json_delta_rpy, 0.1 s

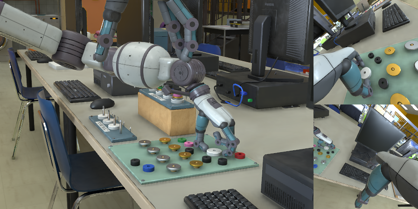R 585 -420 342, 0 0 -100, 100 0 0, 119, tips 21 -14 152, 30 130 154, 6 130 155. L 862 -22 0, 3 -2 -100, -59 81 -3, 30, tips 24 -23 134, 24 -93 136, 9 -54 93. Base. Camera 459 -1159 428, 19 95 -23, 98 -20 1

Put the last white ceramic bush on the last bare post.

{"left": {"grip": 0.19, "thumb": {"thumb_x": 0.0, "thumb_y": -1.0, "thumb_z": 0.0}}}
